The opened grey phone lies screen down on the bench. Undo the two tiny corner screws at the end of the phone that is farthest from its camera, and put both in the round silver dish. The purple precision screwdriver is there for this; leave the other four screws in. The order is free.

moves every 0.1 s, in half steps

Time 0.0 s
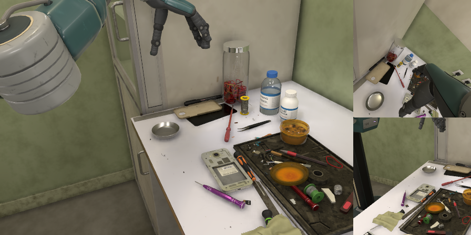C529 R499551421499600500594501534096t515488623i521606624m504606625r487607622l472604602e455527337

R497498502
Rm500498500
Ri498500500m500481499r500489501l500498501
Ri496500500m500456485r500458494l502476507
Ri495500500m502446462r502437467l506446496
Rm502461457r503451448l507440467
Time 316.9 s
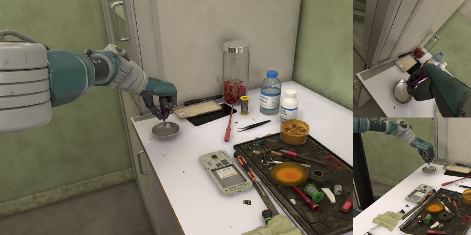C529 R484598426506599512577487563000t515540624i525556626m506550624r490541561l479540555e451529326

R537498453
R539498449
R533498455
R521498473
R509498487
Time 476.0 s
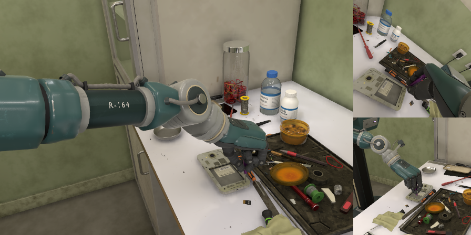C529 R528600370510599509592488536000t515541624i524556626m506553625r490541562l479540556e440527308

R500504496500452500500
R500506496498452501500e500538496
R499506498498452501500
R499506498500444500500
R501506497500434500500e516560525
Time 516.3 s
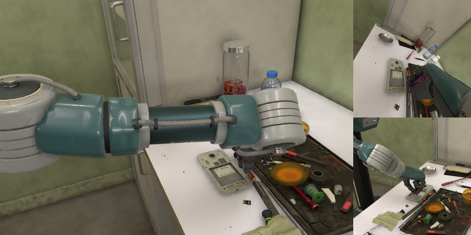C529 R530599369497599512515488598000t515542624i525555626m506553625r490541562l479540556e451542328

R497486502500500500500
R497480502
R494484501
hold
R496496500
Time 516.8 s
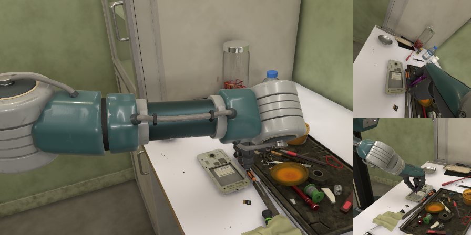C529 R529597369497599512515488598000t515542624i525555626m506553625r490541562l479540556e451541327

hold
hold
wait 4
R494498501500520500500
R494500501500544500500
R490500499500566500500e455482413
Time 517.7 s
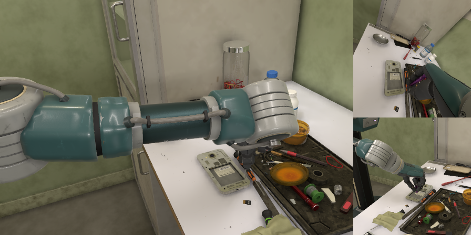C529 R529596369499599512528489595000t515542624i525555626m506553625r490541562l479540556e448540320

R489500502500576500500
R490498504502576499500
R493498507502566499500e478460464
R494498506502556499500
R495498503502552499500
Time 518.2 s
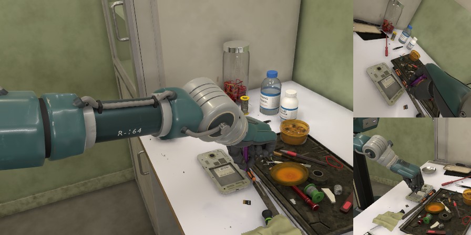C529 R528597370506599511576488564000t515542624i525555626m506553625r490541562l479540556e440531307

R495498503502552499500
R493498504500552500500
R494498506500552500500e506478510
R496500505500552500500
R498500504500556500500
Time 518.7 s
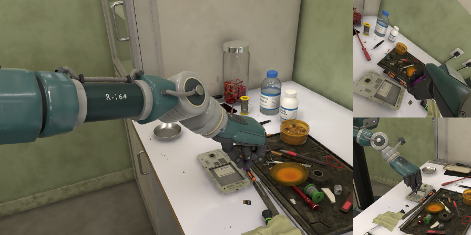C529 R527597370510599508596488525000t515542624i525555626m506553625r490541562l479540556e440525308

R497500507500572500500
R498498508502590499500
R499498510501604497500e549500578
R499500510502608499500e556500600
R502498511500610500500e556508616
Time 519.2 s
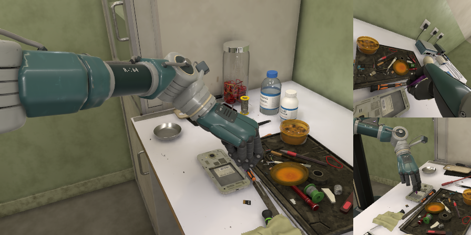C529 R528597371514599499586488451000t515542624i525555626m506553625r490541562l479540556e449526322

R503498508500608500500e549520620
R501498506500608500500e538522625
R501502506501604502500
R501498506501588502500
R499496506501568502500
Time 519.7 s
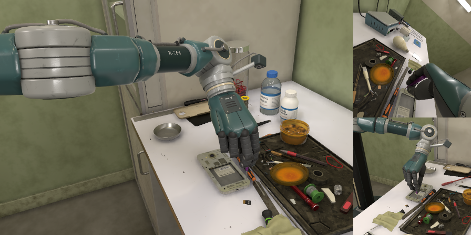C529 R529597372508599489517488402000t515542624i525555626m506553625r490541562l479540556e458532352

hold
R496498500500504500500
R496500498500492500500
R497500499500494500500
hold
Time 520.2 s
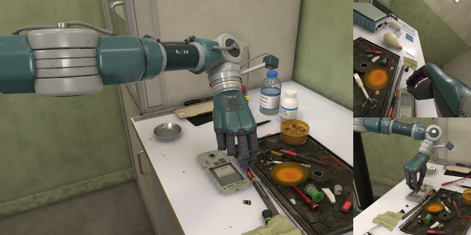C529 R529597372506599488505488401000t515542624i525555626m506553625r490541562l479540556e458533356

hold
hold
R496500500
R496504500
R498506501
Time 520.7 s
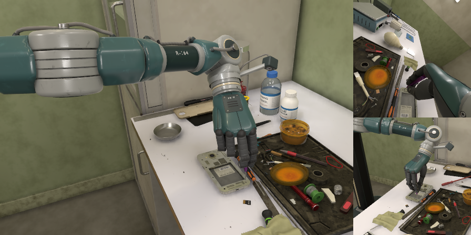C529 R529598372506599488505488401000t515542624i525555626m506553625r490541562l479540556e458534356

R498504501
R497502502
R496502500
hold
hold
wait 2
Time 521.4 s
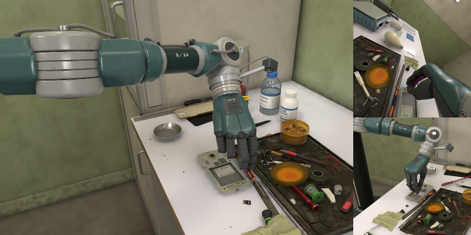C529 R529599372506599488505488401000t515542624i525555626m506553625r490541562l479540556e458534357

R498496501
R498494501
hold
hold
hold
R497500499
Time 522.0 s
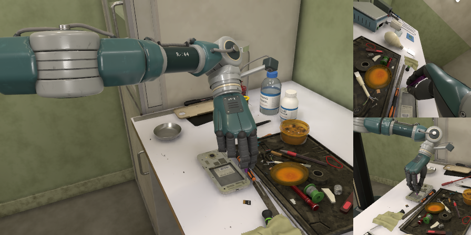C529 R529599372506599488505488401000t515542624i525555626m506553625r490541562l479540556e458534357

hold
R497502499
hold
R497500502
hold
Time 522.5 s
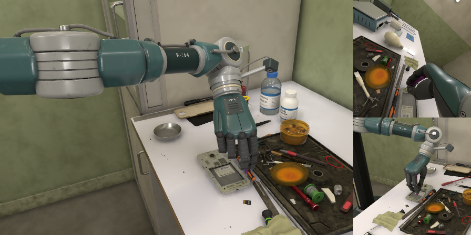C529 R529599372506599488505488401000t515542624i525555626m506553625r490541562l479540556e458535357

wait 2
R497496502
R498494501
R498494501
hold
R496498500
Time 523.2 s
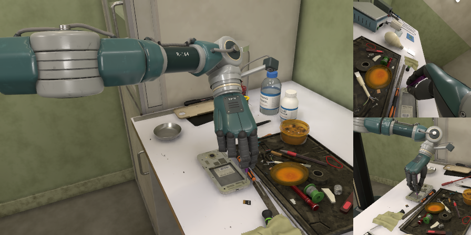C529 R530599372506599488506488401000t515542624i525555626m506553625r490541562l479540556e458534357

R496500500
hold
R496502500
hold
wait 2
R498500501
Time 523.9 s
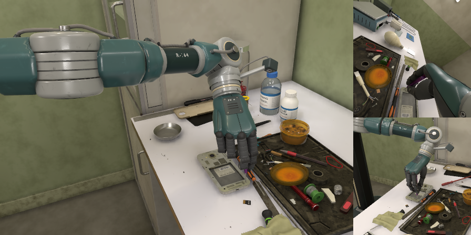C529 R529599372506599488505488401000t515542624i525555626m506553625r490541562l479540556e458535357

hold
R498500501500496500500
R497500499500490500500
R496500500500482500500
R494502499500474500500
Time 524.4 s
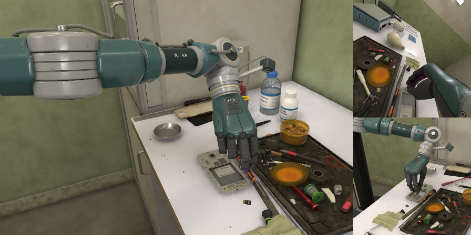C529 R529599372507599488512488401000t515542624i525555626m506553625r490541562l479540556e458534354

R494502499499454498500
R493502497499436498500
R492502495498426501500e480478411
R492502495498424501500e477480415
R492502495498422501500e472484414
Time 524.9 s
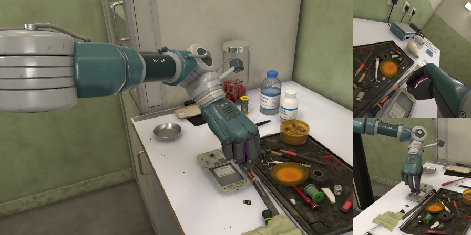C529 R528599372512599493559487421000t515541624i525555626m506553625r490541562l479540556e455529336

R492504495500422500500e466488415
R494504494500422500500e463492419
R494502494500422500500
R496502493498422501500
R497504495498424501500
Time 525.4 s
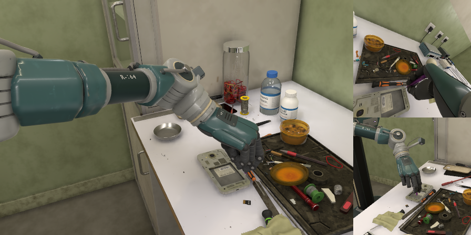C529 R528599371513599501596487475000t515542624i525555626m506553625r490541562l479540556e446527316

R499504494500424500500e469498454
R499504494501424502500
R499504494500432500500
R500504496500444500500e491494489
R500504496500450500500
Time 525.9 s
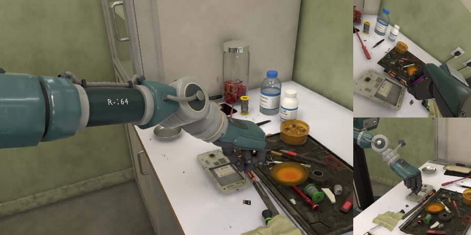C529 R528599370510599508595488529000t515542624i525555626m506553625r490541562l479540556e440526308

R501504497500452500500
R501504497500454500500e500538496
R501504497500454500500
R501504497498448501500e506560510
R502504499498438501500
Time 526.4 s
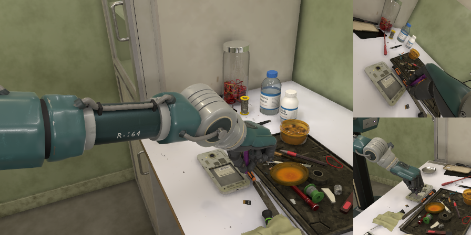C529 R528599369506599511573488568000t515542624i525555626m506553625r490541562l479540556e440533308

R502504499498428501500
R502504499500424500500
R501504502500428500500
R499504503500442500500
R497504502500462500500
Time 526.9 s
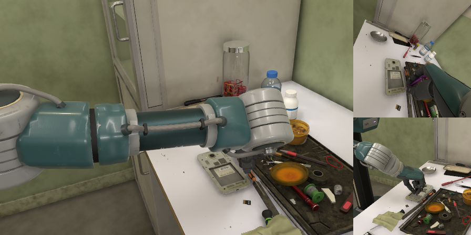C529 R530599369499599512523488597000t515541624i525555626m506553625r490541562l479540556e449542323

R496504500501482502500
R496504500
R496504500498498501500
hold
hold
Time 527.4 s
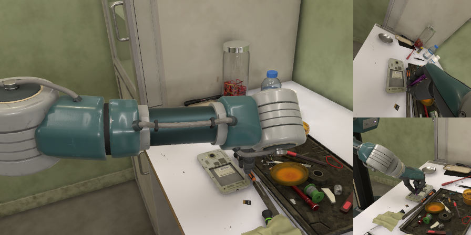C529 R530599369497599513515488598000t515541624i525555626m506553625r490541562l479540556e451543328

hold
R497498502
R497492502
R497486502
R497480502
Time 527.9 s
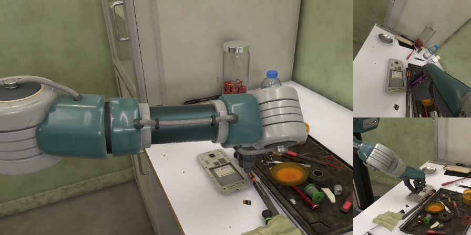C529 R530598369497599512515488598000t515541624i525555626m506553625r490541562l479540556e451542328

R497482502
hold
hold
hold
R494500501500520500500
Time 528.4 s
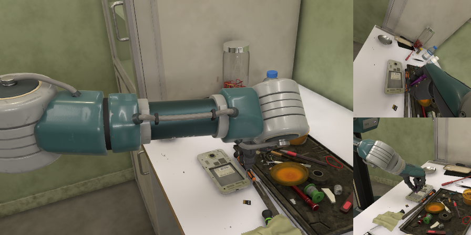C529 R530596369497599512516488598000t515541624i525555626m506553625r490541562l479540556e451541328

R493500500500544500500e465490430
R489500497500566500500
R489498502502576499500
R492498505501576497500e463466441
R493498504502566499500e475460464
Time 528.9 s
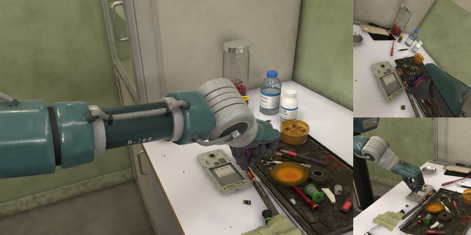C529 R529597369505599511567489574000t515541624i525555626m506553625r490541562l479540556e441536309

R493498504502556499500
R493500504502552499500
R493500504500552500500e497464499
R496498505500552500500e506466510
R496496505500552500500
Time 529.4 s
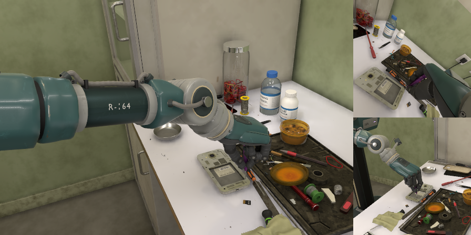C529 R528597370509599509592488538000t515541624i525555626m506553625r490541562l479540556e439526307

R496498505502552499500
R496500505502554499500
R497500507502568499500e526502533
R498500508500588500500
R499498510500602500500
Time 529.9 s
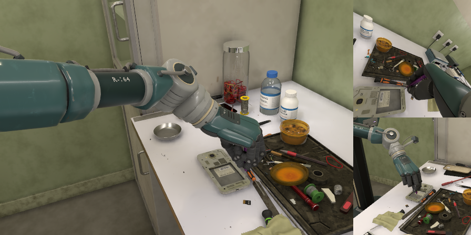C529 R528597371513599502597488479000t515541624i525555626m506553625r490541562l479540556e444526313

R499498510500608500500e553500596
R501500509500608500500e555502614
R501498509500608500500
R501498509500608500500
R501500506500606500500
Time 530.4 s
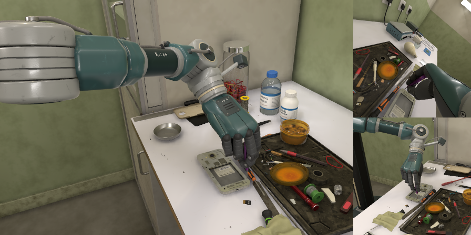C529 R529597372511599491541487410000t515541624i525555626m506553625r490541562l479540556e456528339

R501500506501592502500
R500500504501572502500
hold
R496498500500506500500
R494498499500490500500
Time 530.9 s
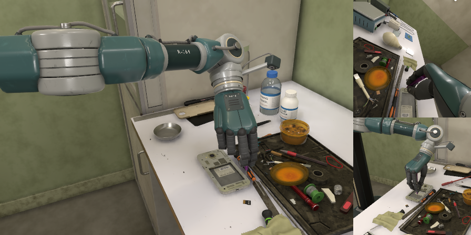C529 R530597372506599488504488401000t515541624i525555626m506553625r490541562l479540556e458534358

Re500492496
hold
hold
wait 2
R497502499
R497504499
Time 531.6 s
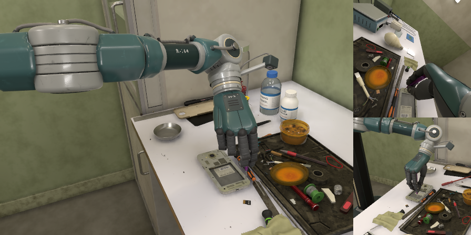C529 R529598372506599488506488401000t515541624i525555626m506553625r490541562l479540556e458533357

R496506500
R497504502
R497504502
R498502501
hold
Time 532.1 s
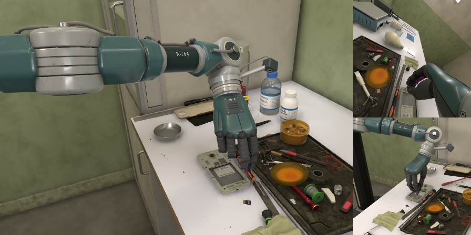C529 R529599372506599488506488401000t515541624i525555626m506553625r490541562l479540556e458534357

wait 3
R496500500
hold
R497500499
hold
hold
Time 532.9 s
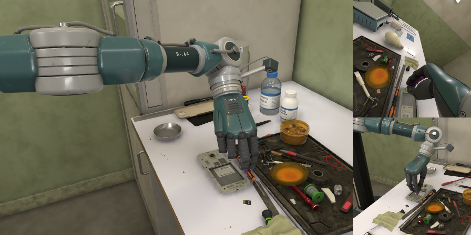C529 R529599372506599488506488401000t515541624i525555626m506553625r490541562l479540556e458534357

R497502499500486500500
R494502499500468500500
R492502495499448498500
R492504495499434498500
R492504495500424500500e481478410
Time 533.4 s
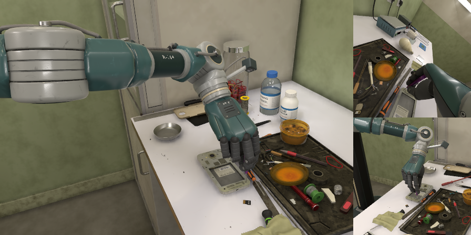C529 R529599372511599491542487410000t515541624i525555626m506553625r490541562l479540556e457530345

R492504495498422501500e476478413
R492504495498422501500e471480417
R492504495498422501500
R494504494498422501500
R494504494500422500500
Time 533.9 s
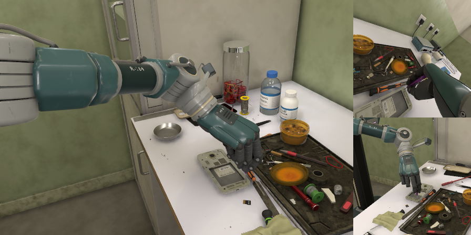C529 R528599371514599499589487456000t515541624i525555626m506553625r490541562l479540556e450526324

R496504493500424500500e460498428
R496504493500424500500
R496504493498422501500
R496506493498424501500
R499504494498434501500e484494479
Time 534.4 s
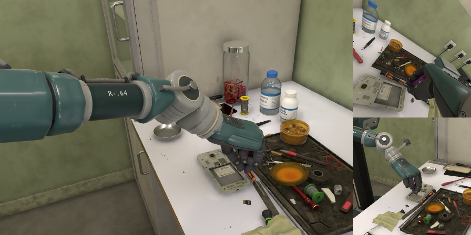C529 R528599370511599507597488519000t515542624i525555626m506554625r490541562l479540556e441526310

R500504496500444500500
R500504496500450500500
R500504496500454500500
R501504497500454500500e500538496
R501506497500454500500
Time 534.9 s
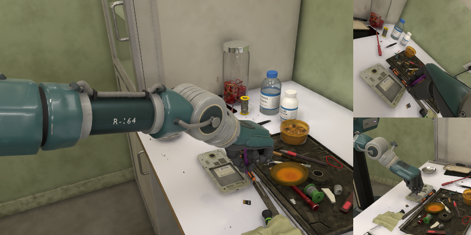C529 R528599370507599511581488557000t515541624i525555626m506553625r490541562l479540556e440528308

R501506497498448501500
R501506497498438501500e514568522
R501506497498428501500
R501506497500424500500
R500506500500428500500
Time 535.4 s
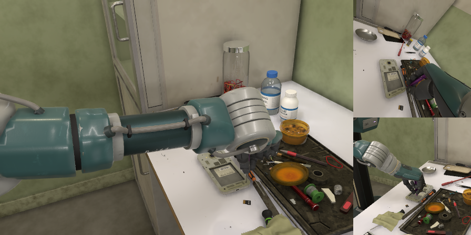C529 R530599369501599513538488592000t515542624i525555626m506553625r490541562l479540556e445541315

R498506501500442500500
R497504502500458500500
hold
R496504500498492501500
hold
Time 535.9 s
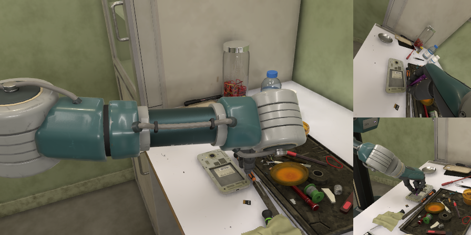C529 R530599369497599513515488598000t515542624i525555626m506553625r490541562l479540556e451543328

hold
R496500500
R497494502
R497486502
R495480503
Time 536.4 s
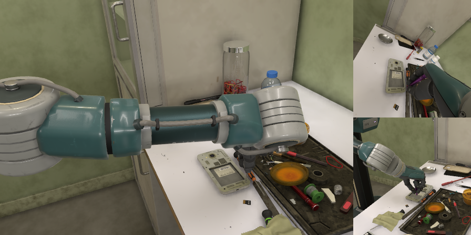C529 R530598369497599512515488598000t515541624i525555626m506553625r490541562l479540556e451543328

R494482501
R496490500
hold
hold
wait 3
R494498501
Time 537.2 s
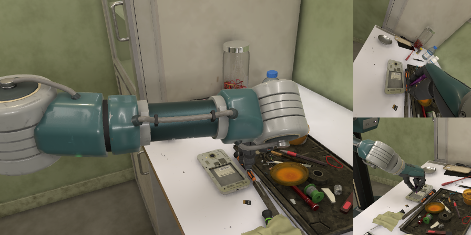C529 R530596369497599512515488598000t515541624i525555626m506553625r490541562l479540556e451542328

hold
hold
hold
R496498500500522500500
R494500501500544500500e467490433
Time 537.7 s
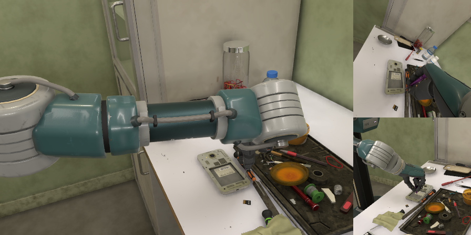C529 R530596369497599512519489597000t515541624i525555626m506553625r490541562l479540556e450542325

R490500499500564500500
R489498502500576500500
R492498505501576497500e463466441
R494496506501566497500e475462464
R494498506502558499500e486464478
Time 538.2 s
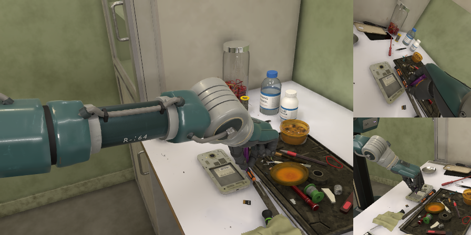C529 R528597369505599511570489570000t515541624i525555626m506553625r490541562l479540556e440534308

R493498504502554499500e492466491
R493500504502554499500e495468496
R495498503502554499500e503474505
R496500505500552500500
R496498505500552500500
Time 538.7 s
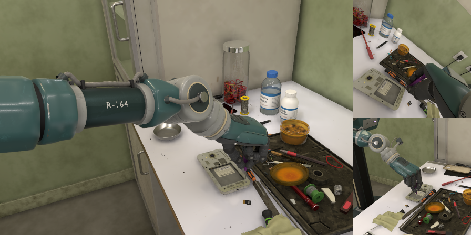C529 R528597370510599508594488532000t515541624i525555626m506553625r490541562l479540556e439527307

R496498505502560499500
R497498507502578499500e528500537
R498500508502594499500
R500498512500604500500e554498586
R501500509500608500500e557506601
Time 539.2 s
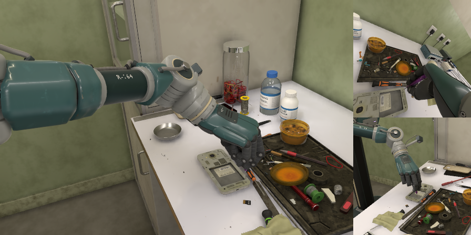C529 R528597371513599501593488465000t515541624i525555626m506553625r490541562l479540556e447527318

R501500509500610500500e553506615
R500500507500608500500e548518621
R503500508500606500500
R503498505501602502500
R500500504501586502500
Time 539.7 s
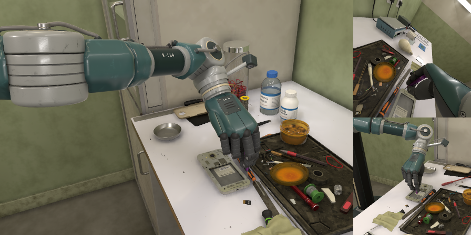C529 R529597372509599490528488405000t515541624i525555626m506553625r490541562l479540556e457532347

R498498504501562502500
R497498502500528500500
R496498500500500500500
R497498499499490498500
hold
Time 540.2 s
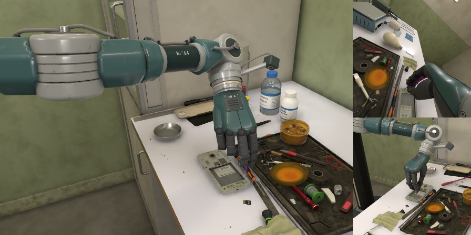C529 R529597372506599488505488401000t515541624i525555626m506553625r490541562l479540556e458535356

hold
R497498502
hold
hold
hold
R497502499
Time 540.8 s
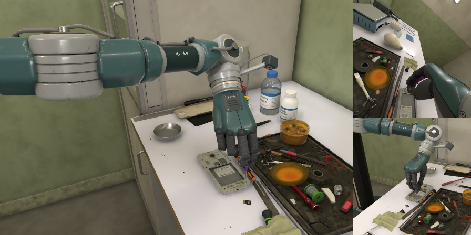C529 R529597372507599488505487401000t515541624i525555626m506553625r490541562l479540556e458535356

R497504499
R496506500
R497504502
R497504502
hold
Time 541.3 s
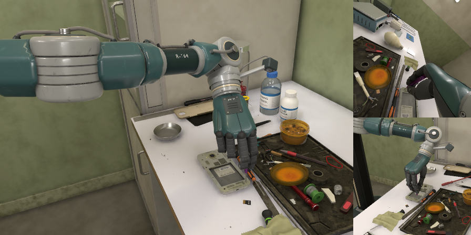C529 R529599372507599488505487401000t515541624i525555626m506553625r490541562l479540556e458535356

R497500499
hold
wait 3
R497500499
hold
hold
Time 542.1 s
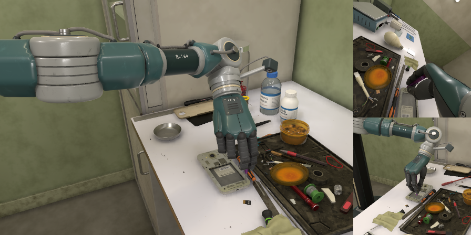C529 R529599372507599488505488401000t515541624i525555626m506553625r490541562l479540556e458536356

hold
R497502502500496500500
R497502502500490500500
R496502500500482500500
R496502500500474500500
